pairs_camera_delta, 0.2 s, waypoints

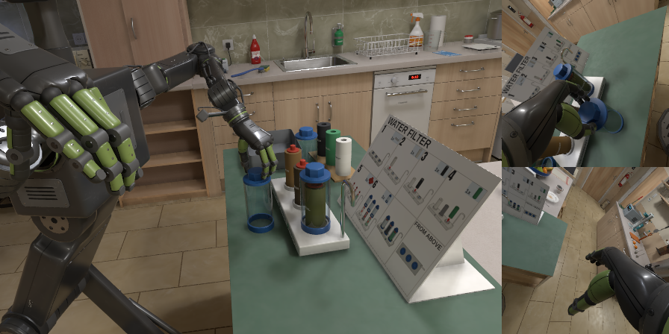R -167 3 342, 9 90 42, 98 0 -21, 96, tips 15 -12 123, 21 106 124, 4 106 125, -13 107 122, -28 104 102. L 15 11 972, 9 90 42, -79 -20 59, 45, tips 14 -15 124, 24 -75 125, 5 -76 125, -10 -43 56, -22 -42 51. Base. Camera 595, -9 -90 -42

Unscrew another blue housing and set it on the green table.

R: position x=+0 y=+0 z=+0 | L: position x=+0 y=+0 z=+0 rotation rx=-0.1 ry=-0.1 rz=-0.1 grip=+16 thumb thumb_x=+1 thumb_y=+7 thumb_z=+0 index index_x=+0 index_y=-9 index_z=+0 middle middle_x=+1 middle_y=-8 middle_z=+0 ring ring_x=+0 ring_y=+2 ring_z=+6 little little_x=+0 little_y=+1 little_z=+3 | base forward=+0 left=+0 turn_left=+0.0
